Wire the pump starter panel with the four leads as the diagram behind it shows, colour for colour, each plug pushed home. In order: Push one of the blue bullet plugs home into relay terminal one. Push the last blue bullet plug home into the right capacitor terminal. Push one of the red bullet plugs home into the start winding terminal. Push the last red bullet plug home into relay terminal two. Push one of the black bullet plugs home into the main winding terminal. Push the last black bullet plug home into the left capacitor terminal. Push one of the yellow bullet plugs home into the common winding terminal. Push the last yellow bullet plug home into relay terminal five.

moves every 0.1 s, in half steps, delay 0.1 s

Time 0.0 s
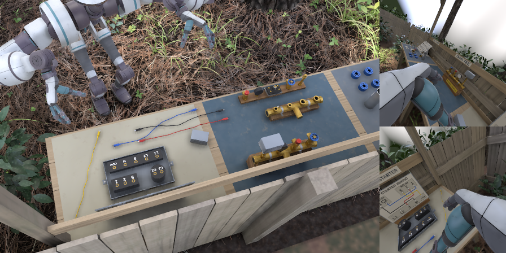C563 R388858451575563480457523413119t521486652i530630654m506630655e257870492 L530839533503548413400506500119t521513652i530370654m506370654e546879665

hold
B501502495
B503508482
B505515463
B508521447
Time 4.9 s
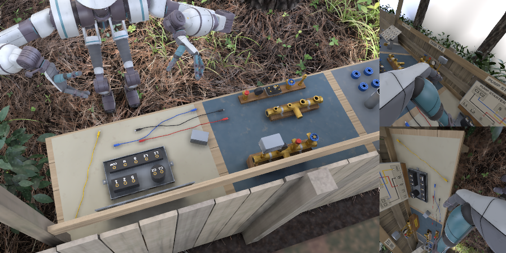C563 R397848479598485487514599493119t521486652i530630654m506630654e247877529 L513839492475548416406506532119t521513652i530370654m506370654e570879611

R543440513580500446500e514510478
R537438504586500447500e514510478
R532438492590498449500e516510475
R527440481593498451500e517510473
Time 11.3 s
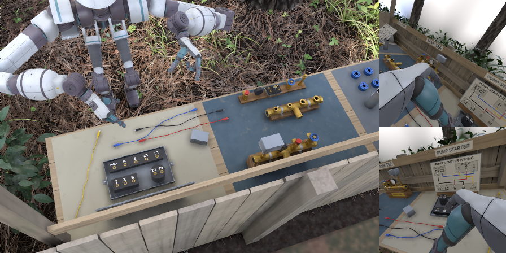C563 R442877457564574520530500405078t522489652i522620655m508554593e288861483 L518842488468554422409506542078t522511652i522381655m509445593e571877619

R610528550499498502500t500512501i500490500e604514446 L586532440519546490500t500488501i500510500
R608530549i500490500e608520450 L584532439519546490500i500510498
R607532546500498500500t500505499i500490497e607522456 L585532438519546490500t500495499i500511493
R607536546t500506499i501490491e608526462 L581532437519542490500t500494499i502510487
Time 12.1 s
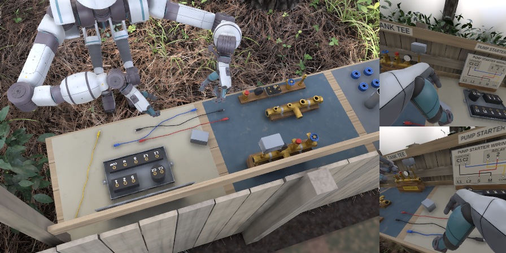C563 R486891476563575522533501405041t522512652i525593637m508554593e334870468 L546855468444574462444500583040t522487652i525409636m509445593e569881605

R597554547498496499500t502511482i501490499e603540496 Lt502490483i500505500
R593562543t501509488i500495500e598546502 Lt501491489i500505500
R584576538500496500500t500509495i500496500e585554508 L500500500500500500500t500491495
R571584533t500509499i500498500e573556513 Lt500491499
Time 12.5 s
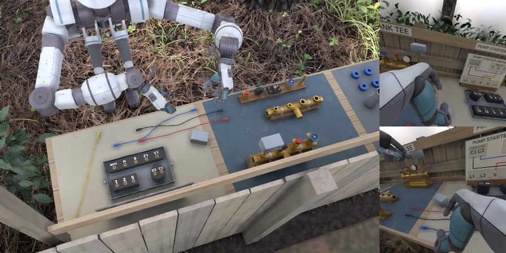C563 R506902486562575523535500406023t524526634i526583635m508554593e354879468 L547855467445574462443500582023t524474634i526417635m509445593e569881605

R546578521501498498500e541550513 Lt500493499
R522560510499498497500t500503500e517540511 Lt500497500
R504536500t500502500 Lt500498500
R500516500t500502500 Lt500502500i500501500
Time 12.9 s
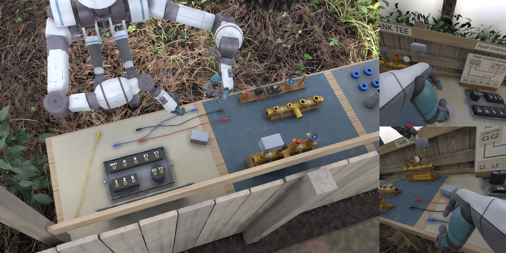C563 R515917490562575524537500407014t524533634i526581635m508554593e360887470 L547855468445574462444500583014t524466634i526419635m509445593e569881605

R500504500500500500500t500499499i500498499 Lt501499499i501504499m500500498
Rt501502498i501496498m500500498 Lt500498500i500500499m499500500
Rt500499500i500499500m500500501 L500500500t500498500i500499500
Rt500503500i500498500m500500499 Lm500500501
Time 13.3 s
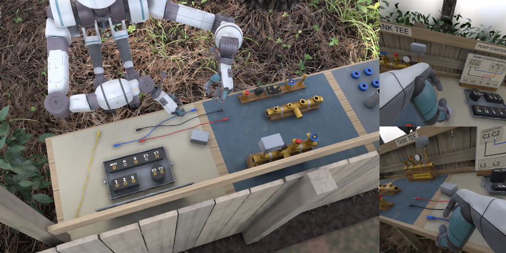C563 R515918490562575524537500407011t524535632i526579634m509554592e360888470 L547855468445574462443500583012t524465633i526420635m508446592e569881605

R501500498t500500501i500502501m500500501
R511502501
R521506503
R535512503
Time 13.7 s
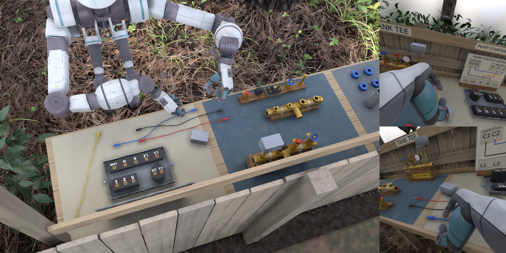C563 R516918490562574525537500407012t524535633i526580635m509554593e362888470 L547855468445574462444500583012t524465633i526419635m509445593e569881605

R541516500e538506505
R543520501e540506506
R539522496e535508508
R530520496
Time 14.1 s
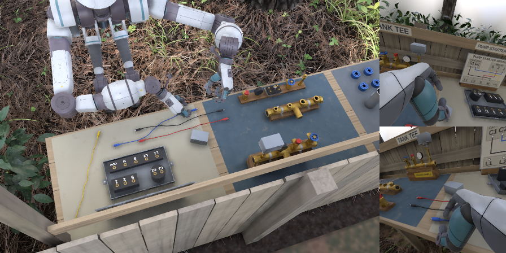C563 R524922490562575525537500407012t524535633i526581635m508554593e370890472 L547855468445574462443500582012t524465633i526419635m509445593e569881605

R517516494
R508510498
R504504497
hold
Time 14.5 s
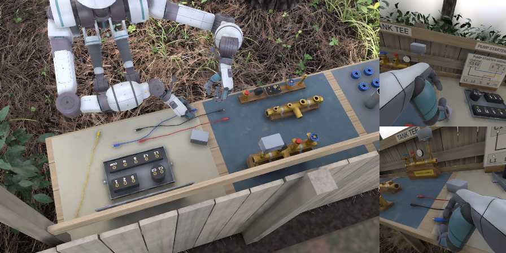C563 R528925489562575525537500407012t524535633i526581635m508554593e372891473 L547855468445574462443500583012t524465633i526419635m509445593e569881605

hold
hold
hold
R500502500
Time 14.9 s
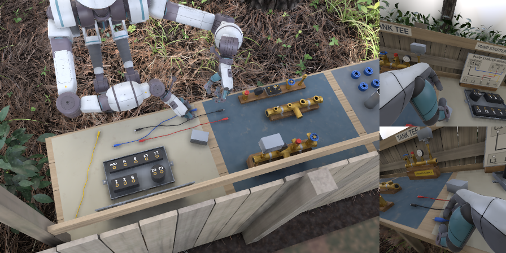C563 R528925489562575525537500407012t524535633i526581635m508554593e372891473 L547855468445574462443500583012t524465633i526419635m509445593e569881605

R501504498
R504506497
R500500500
hold
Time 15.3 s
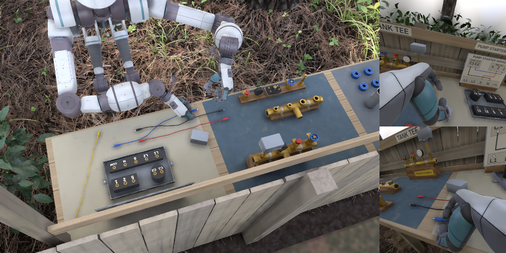C563 R528925489562574525537500407012t525535633i526581635m508554593e372892473 L547855468445574462443500583012t524465633i526419635m509445593e569881605

hold
hold
hold
hold
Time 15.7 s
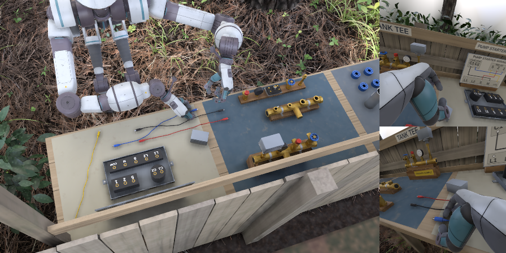C563 R528925489562575524537500407012t524535633i526581635m508554593e372892473 L547855468445574462443500583012t524465633i526419635m509445593e569881605

hold
R501502498
R503504499
R504506497
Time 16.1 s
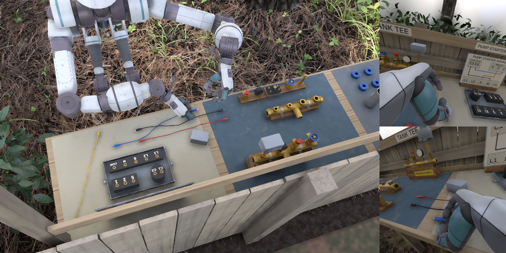C563 R528925489562574525537500407012t525535633i526581635m508554593e372892473 L547855468445574462443500583012t524465633i526419635m509445593e569881605

R500500500
hold
Rt499500500
hold
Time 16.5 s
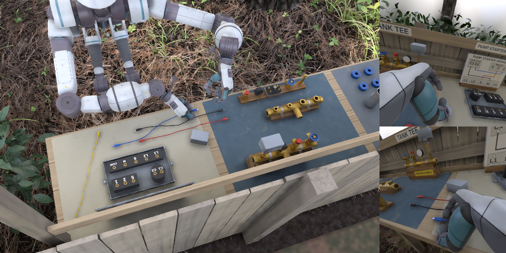C563 R528925489562575525537500407012t525535633i526581635m508554593e372892473 L547855468445574462443500583012t524465633i526419635m509445593e569881605

hold
hold
hold
R500496500
R500492500
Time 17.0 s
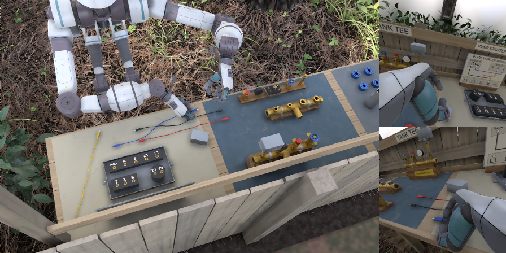C563 R528925489562575525537500407012t524535633i526581635m508554593e372892473 L547855468445574462443500583012t524465633i526419635m509445593e569881605

R505494498
R508500498
R505506498
R502508501
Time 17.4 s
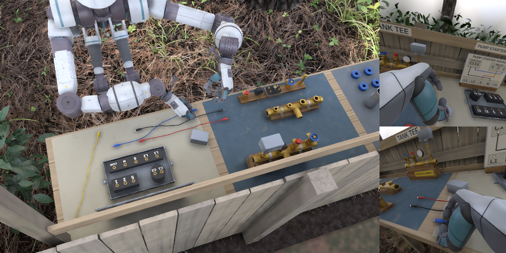C563 R529924489562575525537500407012t524535633i526581635m508554593e373892473 L547855468445574462443500583012t524465633i526419635m509445593e569881605

R500506500
R500504500
hold
hold
